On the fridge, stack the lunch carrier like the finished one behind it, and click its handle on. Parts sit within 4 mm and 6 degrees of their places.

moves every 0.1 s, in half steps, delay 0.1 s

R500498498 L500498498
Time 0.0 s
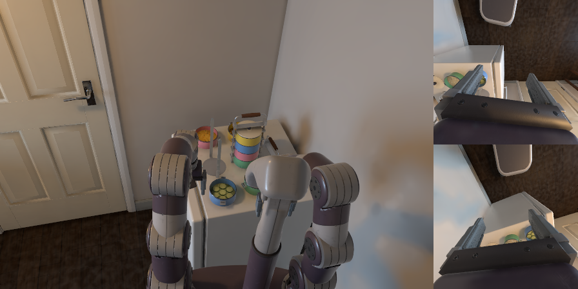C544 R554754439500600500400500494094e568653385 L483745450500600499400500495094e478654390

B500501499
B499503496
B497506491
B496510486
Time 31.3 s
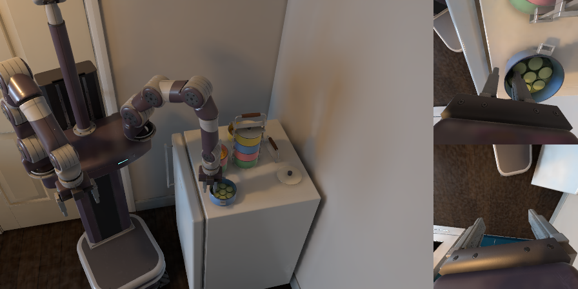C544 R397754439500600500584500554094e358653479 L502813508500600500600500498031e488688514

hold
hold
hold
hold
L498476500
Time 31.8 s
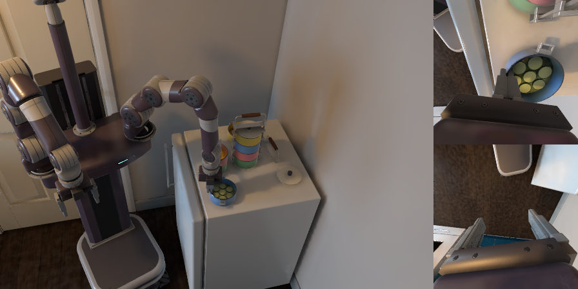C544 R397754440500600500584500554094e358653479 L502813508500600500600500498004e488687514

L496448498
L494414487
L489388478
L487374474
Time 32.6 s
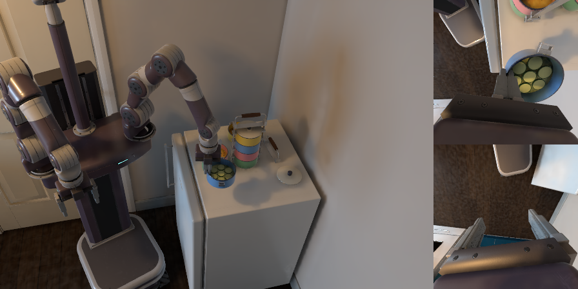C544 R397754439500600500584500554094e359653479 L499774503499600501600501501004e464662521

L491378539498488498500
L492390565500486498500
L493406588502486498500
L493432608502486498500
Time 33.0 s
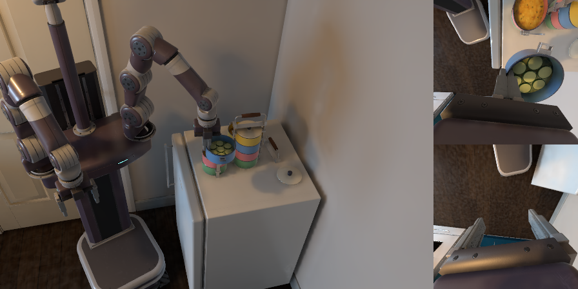C544 R397754440500600500584500554094e359653479 L497750513500600500599500511004e446653532

L489458620502488498500
L487488619502488498500
L486514611504488499500
L487538585504492500500
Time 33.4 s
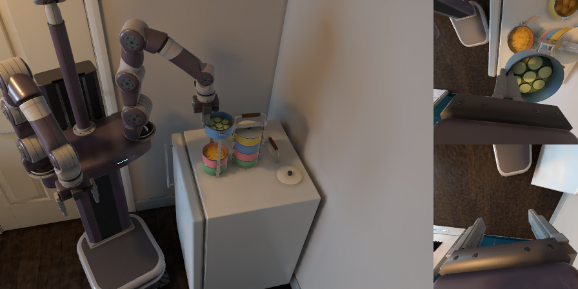C544 R397754440500600500584500554094e358653479 L496744537501600499598500520004e436651539

L491552559504496502500
L494552532
L497544512
L498528502
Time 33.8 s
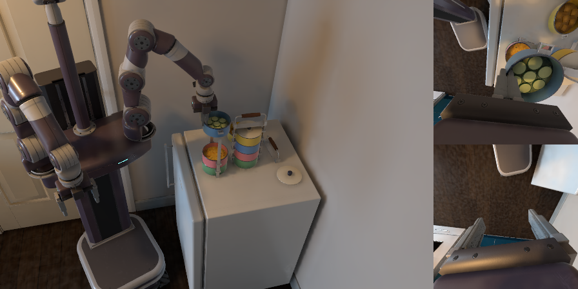C544 R397754440500600500584500554094e358653479 L494754547499600501597501522004e441652540

L498516500
L498508500
L498504500
L498502500
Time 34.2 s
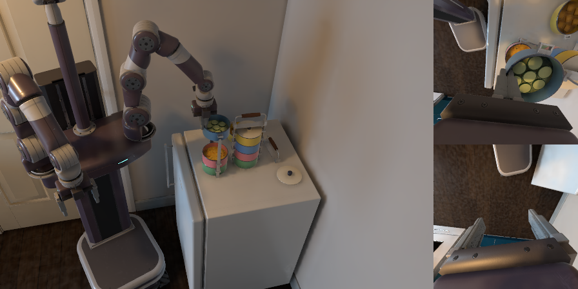C544 R397754440500600500584500554094e358653479 L494758547499600501597501522004e445653541

hold
hold
hold
L498500500498498498500
L498504498
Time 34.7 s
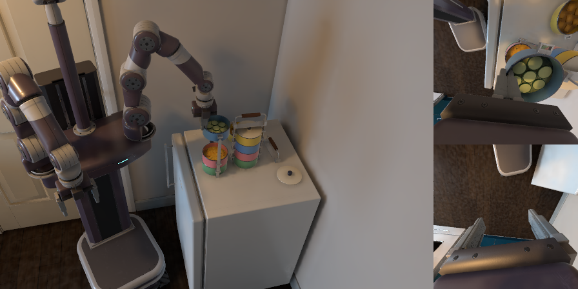C544 R397754440500600500584500554094e358653479 L494759547499600501597501522004e445653541

L498506498498498498500
L498508500
L498512500
L498514500
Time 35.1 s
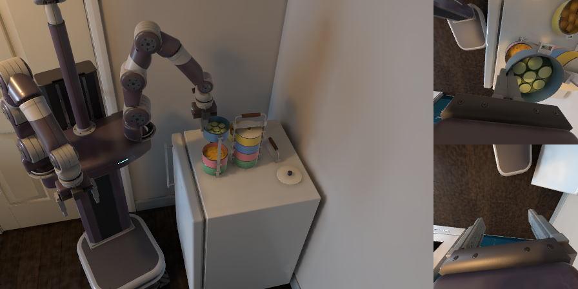C544 R397754440500600500584500554094e358653479 L494761547500600499597501524004e446654541

L498508500
hold
hold
L498522500
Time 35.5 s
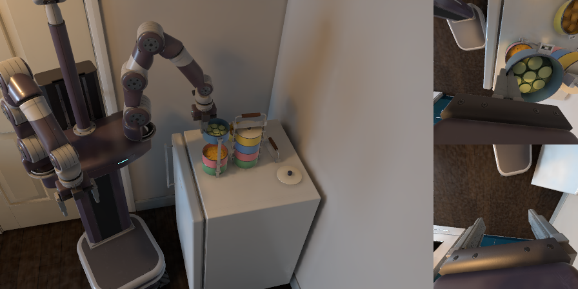C544 R397754440500600500584500554094e358653479 L494764547499600499597501524004e448654541

L498550500
L498572500
L500578500
L498576500
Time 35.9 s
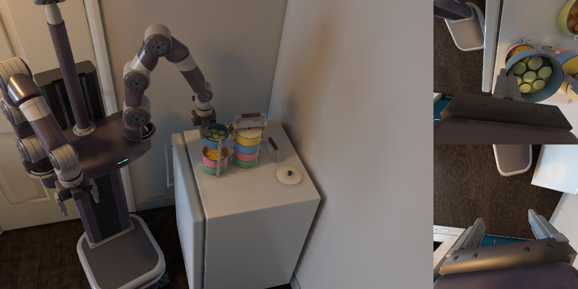C544 R397754440500600500584500554094e358653479 L494773547499600499597501524004e456657542

L496564500
L496542500502500498500
L498522500
L498508500
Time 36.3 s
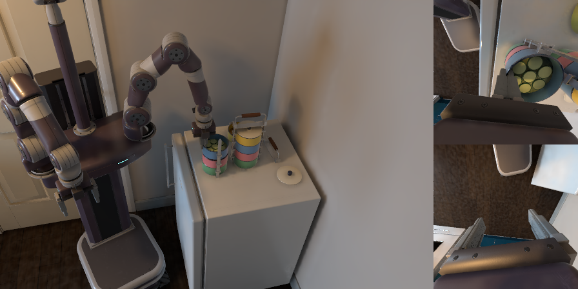C544 R397754440500600500584500554094e358653479 L494786547499600500597501524004e469665544

L496500500
hold
hold
L498502500500500500527
hold
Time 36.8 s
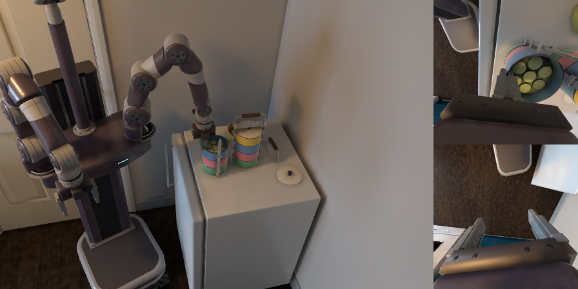C544 R397754440500600500584500554094e358653479 L494788547500600500597500524004e470665544

hold
hold
hold
L498498500
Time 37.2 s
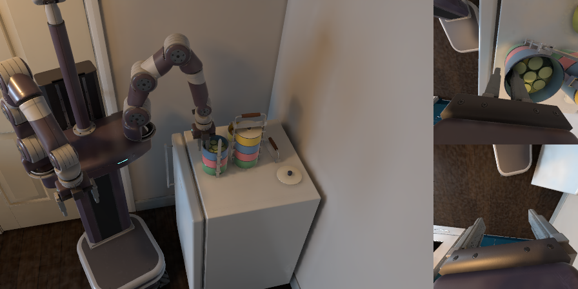C544 R397754440500600500584500554094e358653479 L494789547500600500597500524031e470666544

L496494500
L496474500
L498454502
L490446513
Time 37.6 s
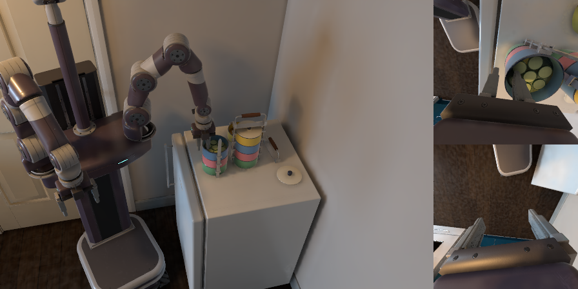C544 R397754440500600500584500554094e358653479 L494787547500600500597500524031e468664544

L480448528500498500500
L469458559500492500500
L463468588500488502500
L475486606502484502500
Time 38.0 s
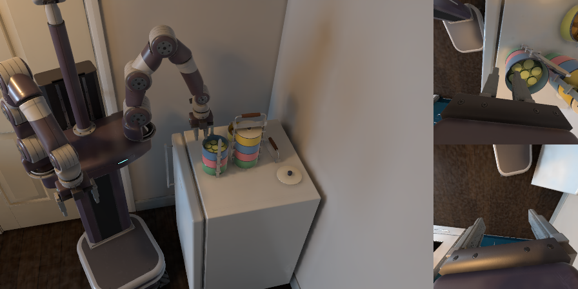C544 R397754440500600500584500554094e359653479 L491777551500600500597500525031e457658546

L494504610502482502500
L527520606502480500500
L557532596502480500500
L581544581502482500500
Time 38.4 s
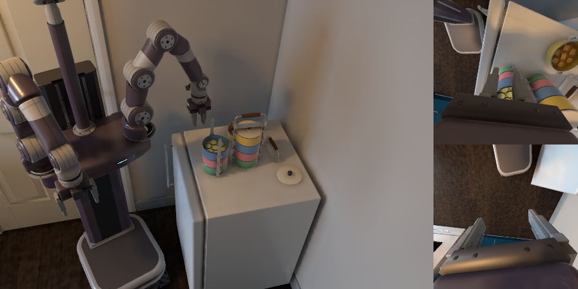C544 R397754440500600500584500554094e358653479 L488775573500600499593501536031e458660556

L596552568502482500500
L604558553504484500500
L604562541504486499500
L595566532502488498500
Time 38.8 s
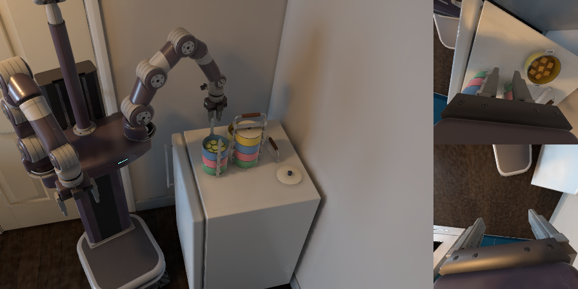C544 R397754440500600500584500554094e358653479 L509787590498600499587502550031e475674568

L576568524502490498500
L547560512
L520546502
L504526500
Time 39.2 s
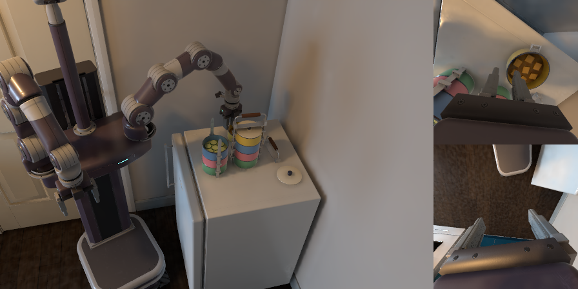C544 R397754440500600500584500554094e358653479 L525800596498600500583502555031e487690573

hold
L498500500500500498500
hold
hold
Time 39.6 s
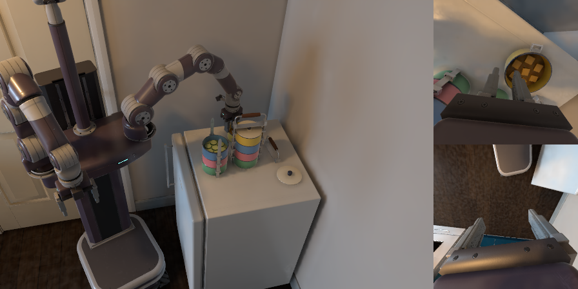C544 R397754440500600500584500554094e358653479 L526804596499600501583500555031e489692573

L502520496498500500500
L505538493498500498500
L503544494
L500536496
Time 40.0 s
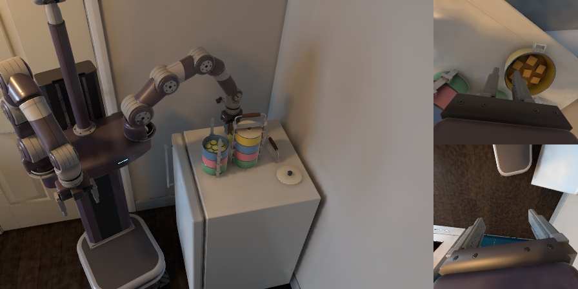C544 R397754440500600500584500554094e358653479 L527808595499600500583501555031e490695574

L498520498
L498504500
hold
L498498500500500500469
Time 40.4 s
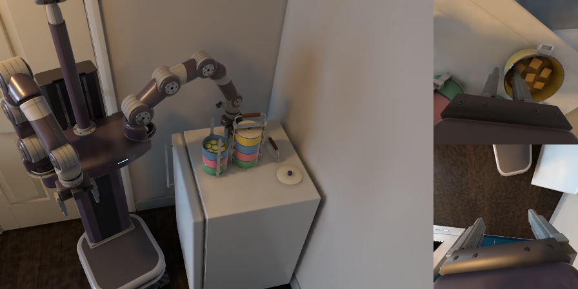C544 R397754440500600500584500554094e358653479 L527813595500600500583500555031e492699575

hold
hold
hold
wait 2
L498472498
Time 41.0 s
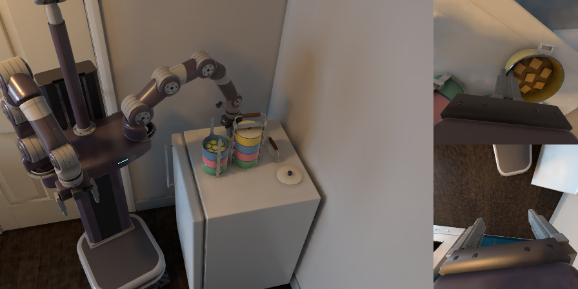C544 R397754440500600500584500554094e358653479 L527813595500600500583500555004e492699575

L494440497
L486404498
L470378496
L457368493500504500500
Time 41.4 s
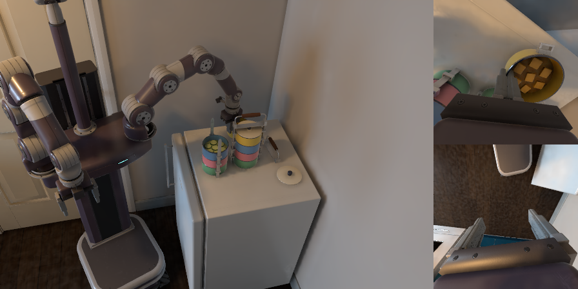C544 R397754440500600500584500554094e358653479 L526803595500600499583500555004e488691573

L447370489500508500500
L437376484500512500500
L430378477500514500500
L426384465500514500500
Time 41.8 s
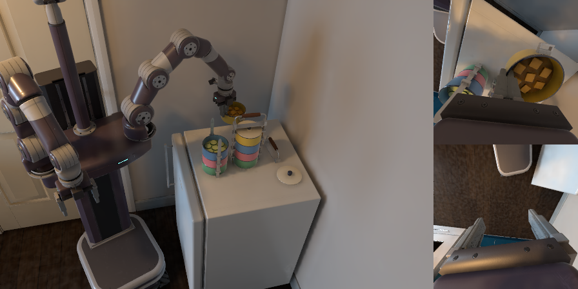C544 R397754440500600500584500554094e358653479 L517779593500600500585500552004e472670566

L425390452502516500500
L429398437502516500500
L435408419500518500500
L450426401500520500500
